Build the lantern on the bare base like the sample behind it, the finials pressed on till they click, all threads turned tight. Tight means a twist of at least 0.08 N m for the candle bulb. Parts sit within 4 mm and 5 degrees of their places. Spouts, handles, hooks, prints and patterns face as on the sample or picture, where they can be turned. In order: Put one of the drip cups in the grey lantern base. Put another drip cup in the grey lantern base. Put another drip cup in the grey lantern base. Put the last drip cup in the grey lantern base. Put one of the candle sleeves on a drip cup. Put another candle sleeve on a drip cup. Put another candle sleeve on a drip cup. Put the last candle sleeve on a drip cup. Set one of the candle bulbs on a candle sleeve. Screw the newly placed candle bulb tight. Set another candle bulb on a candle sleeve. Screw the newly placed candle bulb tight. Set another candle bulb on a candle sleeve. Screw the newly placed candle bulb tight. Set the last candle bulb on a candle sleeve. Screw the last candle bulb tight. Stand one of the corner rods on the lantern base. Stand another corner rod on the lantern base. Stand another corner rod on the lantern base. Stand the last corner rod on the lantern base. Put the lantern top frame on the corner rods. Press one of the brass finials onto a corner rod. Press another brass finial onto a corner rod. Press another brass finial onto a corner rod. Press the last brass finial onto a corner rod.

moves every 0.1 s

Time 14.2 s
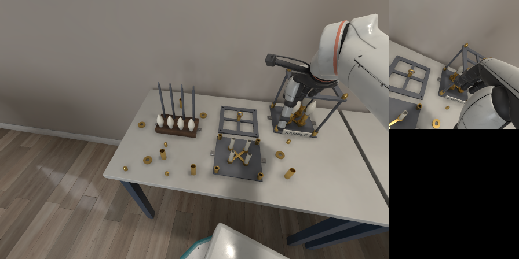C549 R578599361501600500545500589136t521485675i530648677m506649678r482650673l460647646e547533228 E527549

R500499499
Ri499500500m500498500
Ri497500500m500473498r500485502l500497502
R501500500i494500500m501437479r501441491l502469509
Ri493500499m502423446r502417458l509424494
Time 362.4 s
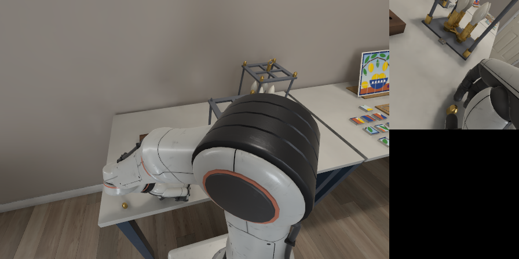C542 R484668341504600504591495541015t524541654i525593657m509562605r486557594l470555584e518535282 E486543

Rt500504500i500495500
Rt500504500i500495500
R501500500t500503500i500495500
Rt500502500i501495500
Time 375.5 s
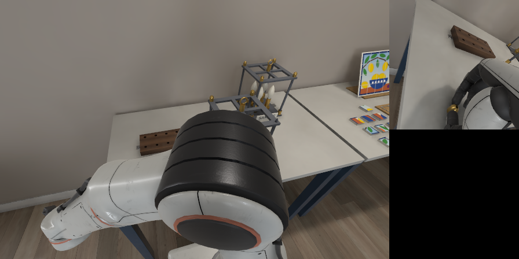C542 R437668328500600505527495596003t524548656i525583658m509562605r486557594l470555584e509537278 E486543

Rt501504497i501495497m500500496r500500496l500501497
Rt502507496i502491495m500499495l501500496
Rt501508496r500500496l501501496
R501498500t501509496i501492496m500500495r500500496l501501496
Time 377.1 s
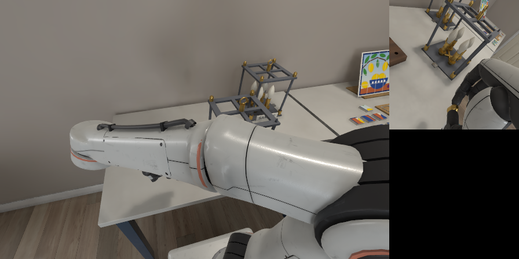C542 R483627339501600503588497547003t524548654i526581656m509564589r485560580l469559572e541533269 E486543

R554467515500527497500
R555470516500525497500
R556473518500522498500
R556475519500518498500
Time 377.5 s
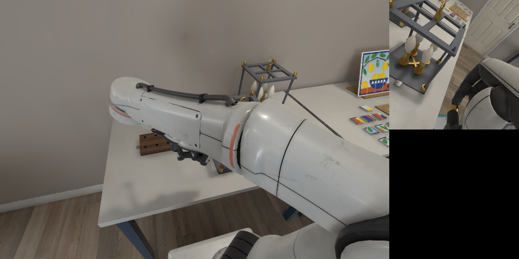C542 R507614346502600502599498514003t524548654i526581656m509564589r486561580l469559572e544534262 E486543

R558477521500511497500
R559480523500505497500
R559482525
R558483525
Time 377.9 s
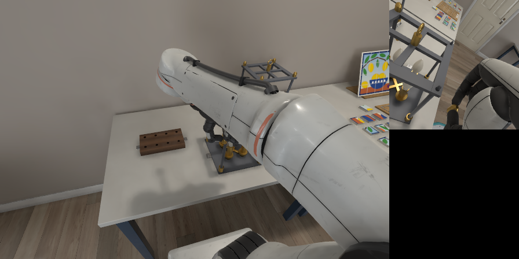C542 R532606356503600500600497507003t524548654i526581656m509564589r486561580l469559572e542535256 E486543

R559485526
R559487526
R559488527
R558489528
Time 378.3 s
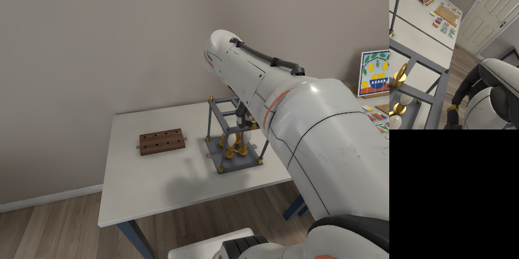C542 R554601365503600500600497507003t524548654i526581656m509564589r486561580l469559572e536535256 E486543

R556492527
R554494526
R543498521
R530502515
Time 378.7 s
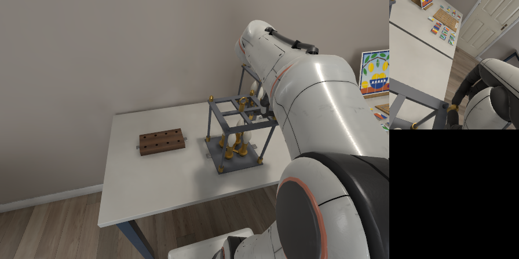C542 R577599376503600500600497507003t524548654i526581656m509564589r486561580l469559572e532533265 E486543

R516502508
hold
hold
R500500500
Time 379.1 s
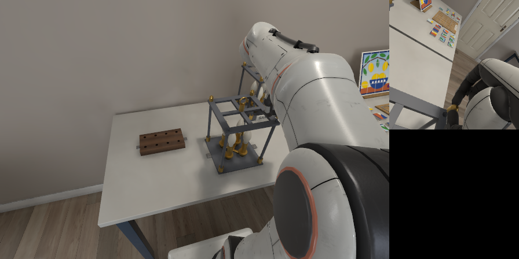C542 R580599377505600501600495507003t524548654i526581656m509564589r486561580l469559572e532533267 E486543

R501500500501500499500
hold
R499500501
R498502502499500500500
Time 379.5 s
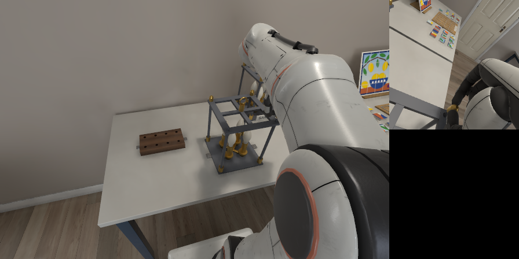C542 R579599378505600502600495507003t524548654i526581656m509564589r486561580l469559572e532533267 E486543

hold
R499502501499500500500
R499502500
R500505500
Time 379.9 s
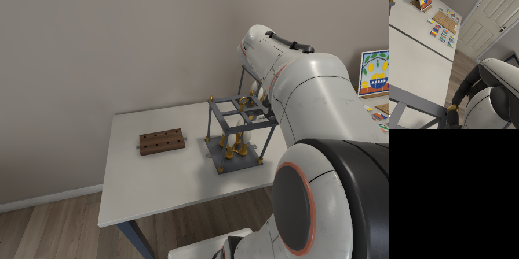C542 R579601378505600500600495507003t524548654i526581656m509564589r486561580l469559572e532533268 E486543

R500507499
R500510499
R500509499
hold
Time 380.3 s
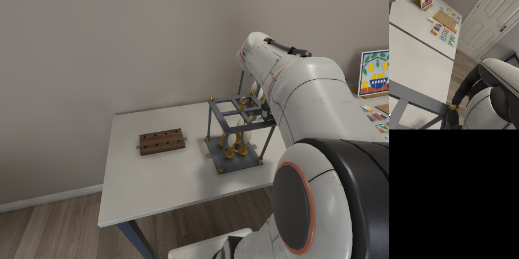C542 R579604378505600500600495507003t524548654i526581656m509564589r486561580l469559572e533533268 E486543

hold
R500501500
Rt502513495i502488495m500500501r500500501l500500501
Rt503521490i504481489m500499502r500499501
R501501500t504526487i505477486m500500501
R501503500i505476486r500500499l501500500
R500505500m500500499
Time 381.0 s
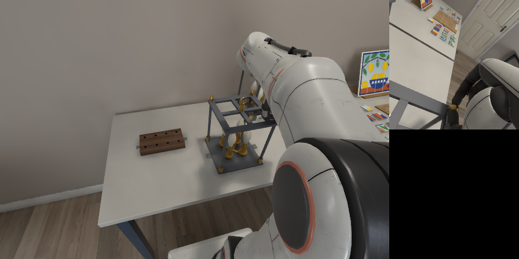C542 R579604378505600501600495507003t524549654i526581656m509564590r486560581l469559573e533533268 E486543

R500507499m500500499l501500499
R500510499
R500514499
R499516499
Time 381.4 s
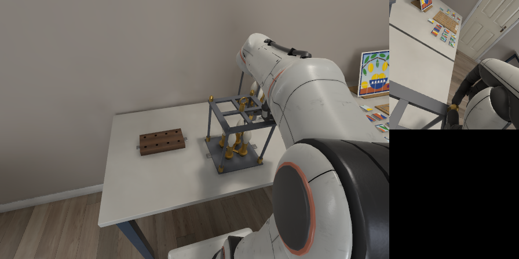C542 R580605379506600502600494507003t524549654i526582656m509564589r486561580l469559572e533533268 E486543

R499518499
R499520499
hold
R500516499
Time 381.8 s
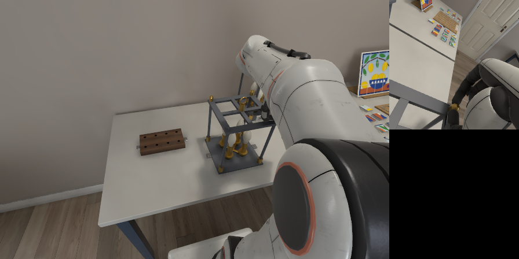C542 R580606379506600502600494507003t524549653i526582655m509564589r486561580l469559572e533533269 E486543

R500511499
R499506499
R499502499
R500500499
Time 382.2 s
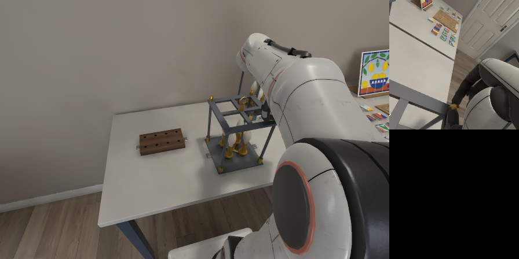C542 R579605378505600501600495507003t524549654i526581656m509564589r486561580l469559572e533533268 E486543

hold
hold
Rt503524488i504478487
Rt501511495i502489495
Rt500499500i499500500
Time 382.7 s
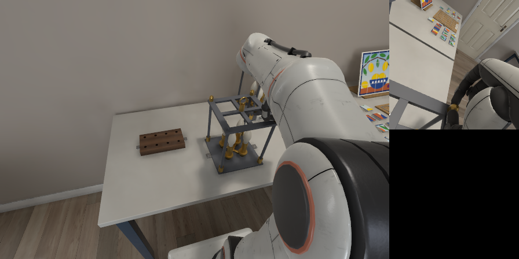C542 R579605378505600500600495507003t524549654i527581657m509564589r486561580l469559572e533533268 E486543

Ri499501500
Rt501498500i500502500
Rt501498500i500502500
Rt500496500i499504500
